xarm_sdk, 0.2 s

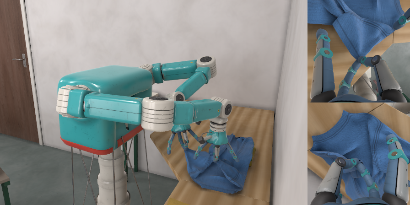R 494 1 78, -2 3 -100, -30 95 4, 0, tips 0 -8 121, 76 0 121, 0 3 118, -83 0 119. L 351 58 68, 31 -16 -94, 62 -71 32, 0, tips 0 7 121, 83 0 119, 0 -3 118, -75 0 122. Base. Camera 661 -901 564, -42 87 -28, 90 43 0
right.set_servo_cartesian([493.6, 1.4, 78.4, 178.0, -0.3, -162.6])
right.set_gripper_position(0)
right.move_thumb(0.0, -8.3, 121.2)
right.move_index(76.0, 0.0, 121.4)
right.move_middle(0.0, 2.6, 117.7)
right.move_ring(-83.0, 0.0, 118.9)
left.set_servo_cartesian([350.6, 58.4, 68.2, 161.1, -7.0, 43.5])
left.set_gripper_position(0)
left.move_thumb(0.0, 7.0, 120.7)
left.move_index(82.9, 0.0, 118.9)
left.move_middle(0.0, -2.7, 118.2)
left.move_ring(-75.1, 0.0, 121.7)
base.move(0.0, 0.0, 0.0)

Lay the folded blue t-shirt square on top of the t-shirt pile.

right.set_servo_cartesian([480.1, 2.4, 57.4, 175.9, -0.3, -162.4])
right.move_thumb(0.0, 13.6, 104.2)
right.move_index(75.8, 0.0, 121.3)
right.move_middle(0.0, -21.3, 96.7)
right.move_ring(-85.2, 0.0, 117.5)
left.set_servo_cartesian([350.8, 58.3, 68.1, 161.1, -7.0, 43.5])
left.move_thumb(0.0, -13.9, 104.6)
left.move_index(85.1, 0.0, 117.6)
left.move_middle(0.0, 21.9, 96.0)
left.move_ring(-75.9, 0.0, 121.7)
base.move(0.2, 0.0, 0.0)
